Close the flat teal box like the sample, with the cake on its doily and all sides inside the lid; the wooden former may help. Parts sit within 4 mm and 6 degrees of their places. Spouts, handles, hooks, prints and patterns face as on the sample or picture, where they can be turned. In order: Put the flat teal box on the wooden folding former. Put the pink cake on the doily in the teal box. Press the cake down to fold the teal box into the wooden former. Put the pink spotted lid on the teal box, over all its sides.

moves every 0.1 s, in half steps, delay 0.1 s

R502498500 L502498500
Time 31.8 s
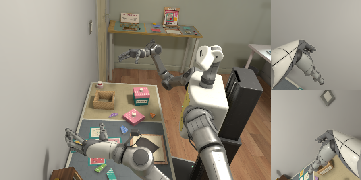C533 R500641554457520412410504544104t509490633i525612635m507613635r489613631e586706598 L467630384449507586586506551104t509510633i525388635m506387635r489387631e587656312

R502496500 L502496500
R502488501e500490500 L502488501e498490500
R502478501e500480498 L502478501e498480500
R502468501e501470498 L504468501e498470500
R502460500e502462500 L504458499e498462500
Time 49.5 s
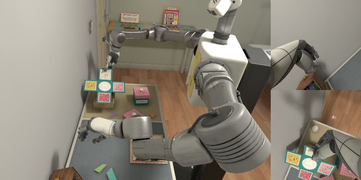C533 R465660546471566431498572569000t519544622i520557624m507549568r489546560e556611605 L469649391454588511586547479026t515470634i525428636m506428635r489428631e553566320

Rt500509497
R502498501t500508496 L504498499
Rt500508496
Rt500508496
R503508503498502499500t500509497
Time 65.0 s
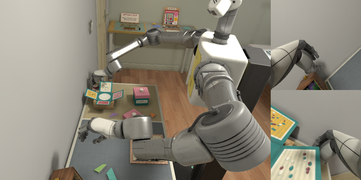C533 R445699560480598507404479517028t515529634i525573635m507572635r489568631e544613595 L469649390454588512586547479026t515470634i525428636m506428635r489428631e553565320

R502470501t500508498
R502442501t500508498i500494499m500498499
R502418501t500508498
R504406499t500509498m500497499
R507400494498500499500t500510498i499494499
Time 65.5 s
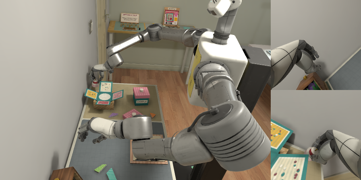C533 R445683561480598508404479517027t515529634i525572635m507572635r489568631e545603599 L469649390454588512586547479026t515470634i525428636m506428635r489428631e553565320

R515408478497504497500t500510498
R527424452499512494500t500511498r500499500
R540450430498516492500t500511497i499493498
R547476416498518492500t500511497m500497499
R550494409498520490500t500510497
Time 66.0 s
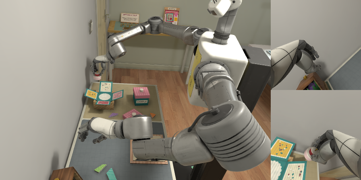C533 R453666547485599507405483527026t515530634i525572635m507572635r489567631e542595598 L469649390454588511586547479026t515470634i525428636m506428635r489428631e553565320

R551500407498520490500t500510498
R548504412498518490500t500510498
R542510422498518492500t500511498
R533518442499514494500t500511498
R518528471t500511498
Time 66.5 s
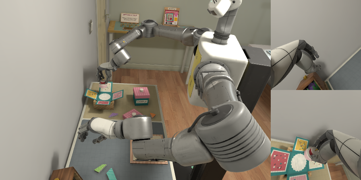C533 R464669525493599507410490543026t515530634i525572635m507571635r489567631e531599586 L469649390454588512586547479026t515470634i525428636m506428635r489428631e553565320

R509526494t500511497
Rt500511497
R502502501t500511497
Rt500511497
Rt500511497
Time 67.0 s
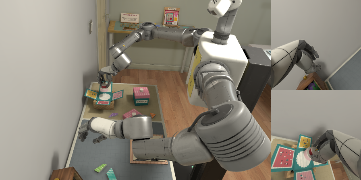C533 R465672524493600507410491543026t515530634i525572635m507571635r489567631e530601585 L469649390454588512586547479026t515470634i525428636m506428635r489428631e553565320

Rt500511497
Rt500510498
Rt500510498
Rt500511498
Rt500511497
Rt500511497
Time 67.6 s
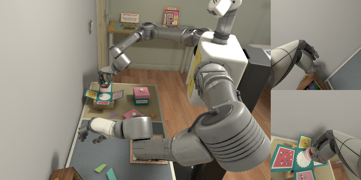C533 R465672524493600507410491543026t515530634i525572635m507571635r489567631e530601585 L469649390454588512586547479026t515470634i525428636m506428635r489428631e553565320

R504506501502500501500t500511497
R506524500507500502500t499511497
R508540500507500504500t499511497
R506546499505500505500t499511498
R506544500t499511498
